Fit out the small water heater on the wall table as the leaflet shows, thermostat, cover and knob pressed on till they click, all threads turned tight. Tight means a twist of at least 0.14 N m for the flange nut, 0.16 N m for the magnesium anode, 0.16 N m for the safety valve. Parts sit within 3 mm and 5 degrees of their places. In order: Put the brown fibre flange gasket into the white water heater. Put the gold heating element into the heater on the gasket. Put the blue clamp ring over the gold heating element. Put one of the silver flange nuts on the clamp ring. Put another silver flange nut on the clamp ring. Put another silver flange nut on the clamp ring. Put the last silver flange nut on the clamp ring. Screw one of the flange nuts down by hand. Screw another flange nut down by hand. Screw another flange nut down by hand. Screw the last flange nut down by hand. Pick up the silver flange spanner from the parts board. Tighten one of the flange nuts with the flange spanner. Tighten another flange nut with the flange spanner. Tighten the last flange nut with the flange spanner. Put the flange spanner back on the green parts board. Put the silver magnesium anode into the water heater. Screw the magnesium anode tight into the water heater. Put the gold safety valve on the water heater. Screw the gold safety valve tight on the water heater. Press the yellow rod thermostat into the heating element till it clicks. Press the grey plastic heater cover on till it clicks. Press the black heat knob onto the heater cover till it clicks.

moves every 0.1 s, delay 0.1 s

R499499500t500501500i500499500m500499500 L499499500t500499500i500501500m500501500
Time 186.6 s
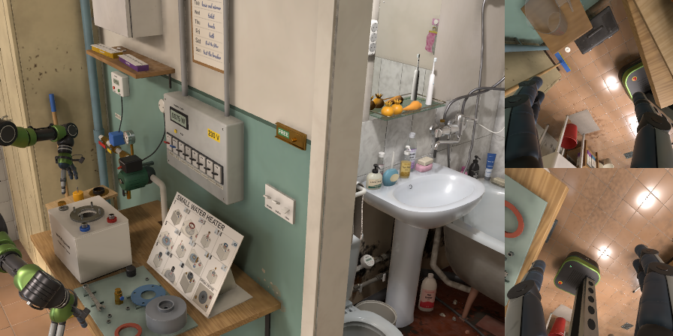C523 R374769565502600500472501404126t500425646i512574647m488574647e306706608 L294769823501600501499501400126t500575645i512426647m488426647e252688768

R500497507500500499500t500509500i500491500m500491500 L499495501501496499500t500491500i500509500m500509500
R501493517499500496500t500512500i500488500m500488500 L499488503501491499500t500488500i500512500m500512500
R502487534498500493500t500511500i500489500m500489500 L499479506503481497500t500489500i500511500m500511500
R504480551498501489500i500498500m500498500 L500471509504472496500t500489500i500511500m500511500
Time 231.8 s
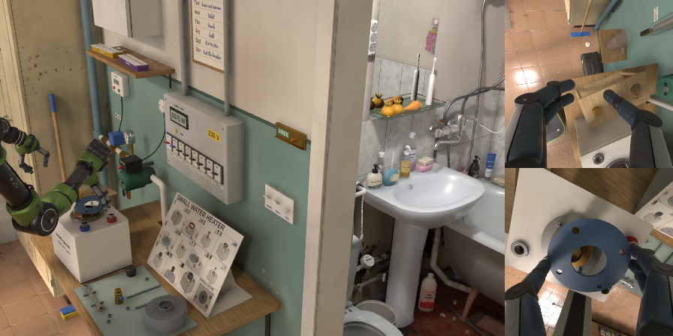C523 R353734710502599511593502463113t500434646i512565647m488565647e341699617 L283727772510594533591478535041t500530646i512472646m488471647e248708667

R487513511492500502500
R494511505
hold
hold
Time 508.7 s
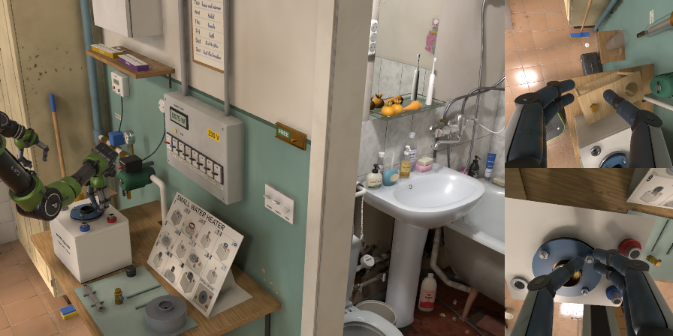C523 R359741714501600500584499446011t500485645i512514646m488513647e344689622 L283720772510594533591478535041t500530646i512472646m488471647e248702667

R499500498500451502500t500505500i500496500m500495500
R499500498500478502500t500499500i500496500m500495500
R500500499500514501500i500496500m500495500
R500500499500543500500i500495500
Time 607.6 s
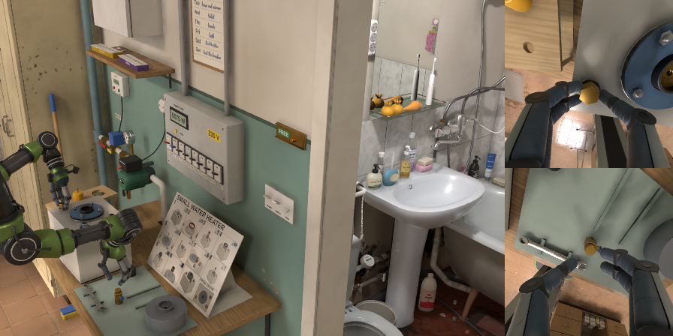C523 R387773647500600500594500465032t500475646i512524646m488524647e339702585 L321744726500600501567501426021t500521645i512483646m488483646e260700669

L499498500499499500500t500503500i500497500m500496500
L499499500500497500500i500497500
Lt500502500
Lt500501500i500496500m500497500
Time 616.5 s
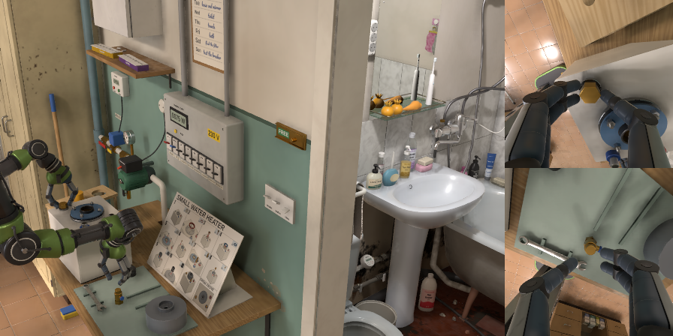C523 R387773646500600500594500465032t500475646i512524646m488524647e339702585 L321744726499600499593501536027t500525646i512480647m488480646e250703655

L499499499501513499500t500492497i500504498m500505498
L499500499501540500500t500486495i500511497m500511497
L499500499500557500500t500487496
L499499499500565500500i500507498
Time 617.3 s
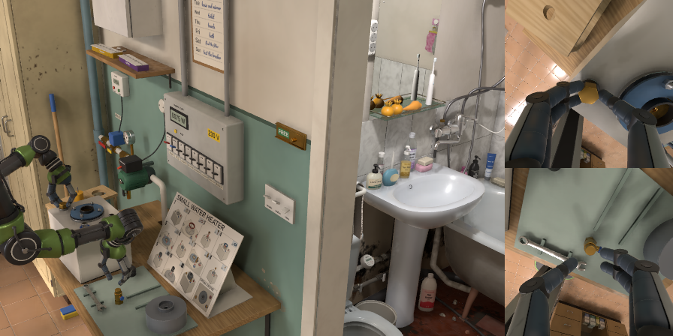C523 R387773647500600500594500465032t500475646i512524646m488524647e339702585 L321744726499600501595501469020t500522645i512484645m488484645e255702662

L499499500499547499500t500497499i500501499m500502499
L499499500499525499500t500501500i500499500m500499500
L499499499499508500500t500502500i500498500m500498500
L499499499499499500500t500503500i500497500m500497500
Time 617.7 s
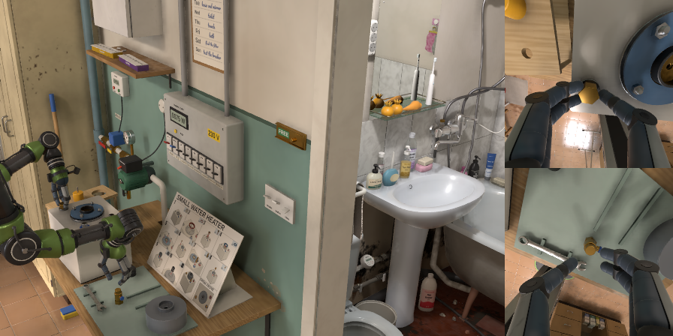C523 R387773647500600500594500465032t500475646i512524646m488524647e339702585 L321744726500600501563500422022t500523645i512484645m488483645e260700670

L499499499i500497500m500497500
Lt500502500
Lt500501500i500496500m500496500
Li500495501m500496501
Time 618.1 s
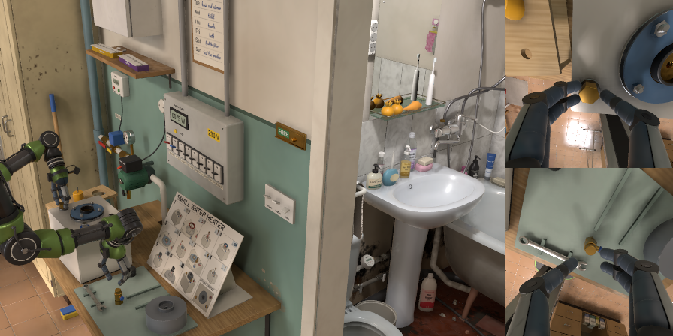C523 R387773647500600500594500465032t500475646i512524646m488524647e339702585 L321744726500600500564500423028t500526645i512481645m488480646e260700670

Lm500496501
Li500497501
L499499499500489500500
L499499499500470500500m500499500
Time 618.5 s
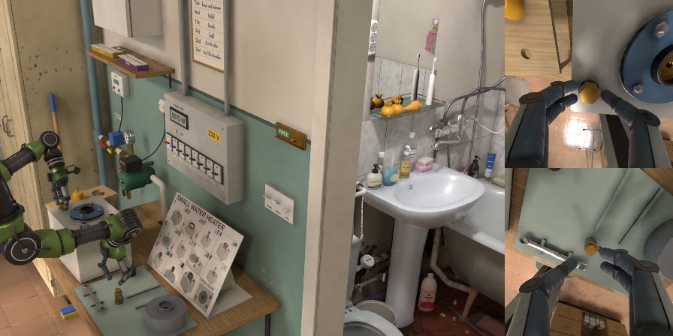C523 R387773647500600500594500465032t500475646i512524646m488524647e339702585 L321744726500600500564500423032t500526645i512476646m488476646e260700670

L499500499501451500500
L499500499501440500500t500500501
L499499498501435500500
L499499498500434499500
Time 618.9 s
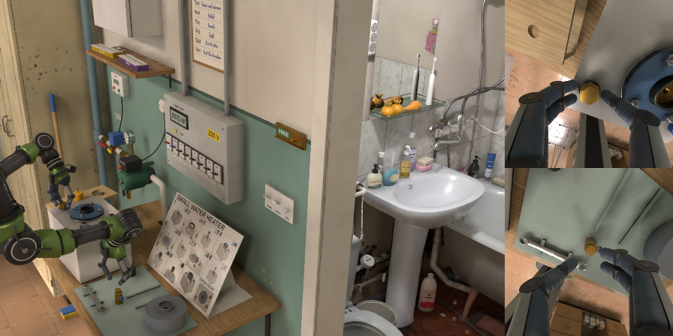C523 R387773647500600500594500465032t500475646i512524646m488524647e339702585 L321744726499600500590501456033t500526645i512476646m488475646e256702664

L500499498501433499500t500495500i500505500m500505500
L500499499501434499500t500494500
L501499499501446499500t500499500
Lt500498499i500501500m500501500
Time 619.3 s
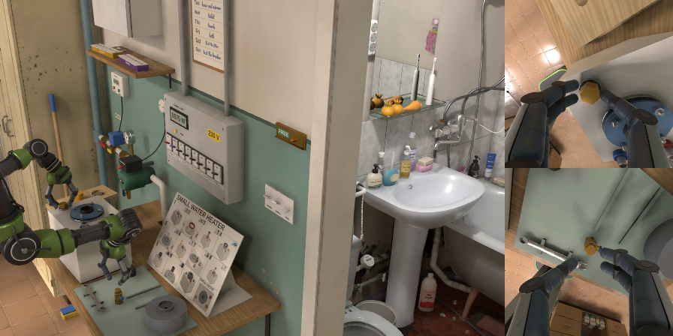C523 R387773646500600500594500465032t500475646i512524646m488524647e339702585 L321744726499600499596502528028t500524646i512479647m488478646e251703656

L500499499501497499500t500495498i500502499m500502499
L499499499501527500500t500490497i500506498m500506498
L499499500501549500500t500488496i500508497m500508497
L499499500500562500500t500491498i500506499m500505499
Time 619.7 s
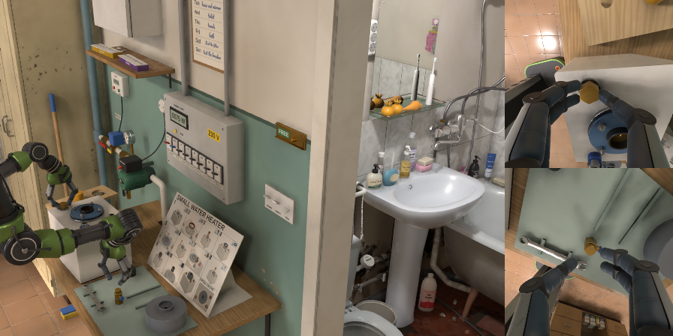C523 R387773647500600500594500465032t500475646i512524646m488524647e339702585 L321744726500600500589501545023t500521645i512481646m488481646e250704654

L499499500500567499500t500490497i500505499m500505499
L499499500499569499500t500489496i500506498m500506498
L499499500499569499500t500488496i500507498m500508498
L499499500499569499500
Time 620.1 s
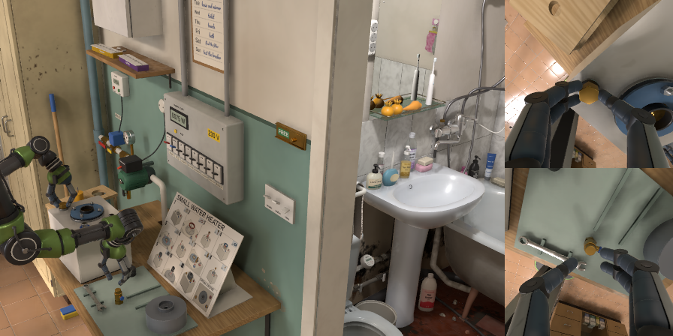C523 R387773647500600500594500465032t500475646i512524646m488524647e339702585 L321744726499600501597501477021t500520645i512483646m488482646e254703661

L499499500499557499500t500494498i500503499m500504499
Lt500501500i500499500m500499500
L499499500499515500500t500502500i500498500m500498500
L499499499499502500500t500503500i500497500m500497500
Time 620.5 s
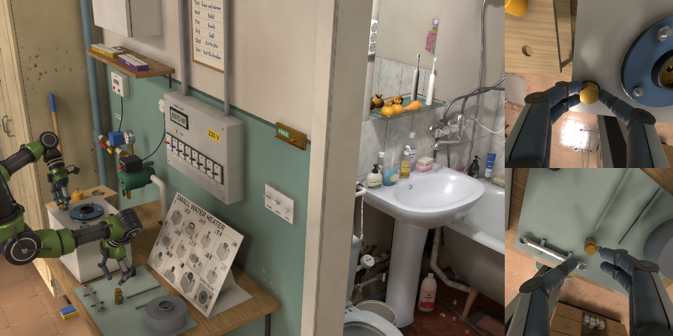C523 R387773647500600500594500465032t500475646i512524646m488524647e339702585 L321744726500600501565501424021t500521645i512482646m488482646e260700669

L499499499499487500500t500503500i500496500m500496500
L498499499500467500500
L499499499500450500500i500496500m500497500
L499499499500439500500t500501500
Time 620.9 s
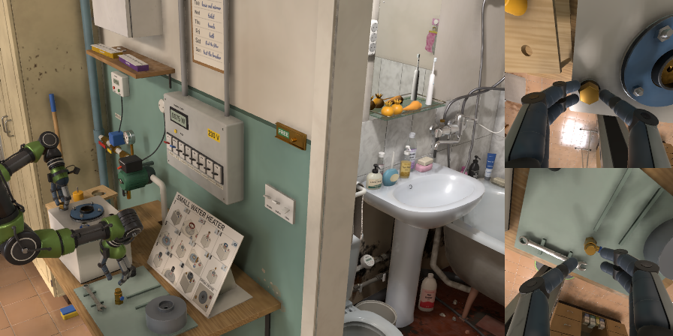C523 R387773647500600500594500465032t500475646i512524646m488524647e339702585 L321744726500600500571500430029t500524645i512479646m488478646e259701669

L499499498500435499500i500497501m500498501
L499499498501434499500
L500499498501434499500t500501501i500504501m500504501
L500499499501434499500m500505500
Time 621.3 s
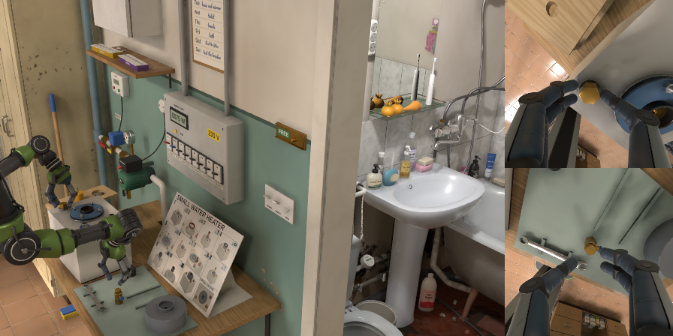C523 R387773646500600500594500465032t500475646i512524646m488524647e339702585 L321744726499600499600501492033t500526645i512475646m488476647e253703659

L501499499501446499500i500505500m500506500
Lt500497499i500501499m500502499
L500499499501497499500t500492498i500504499m500504499
L499500499501527500500t500494500i500502500m500502500
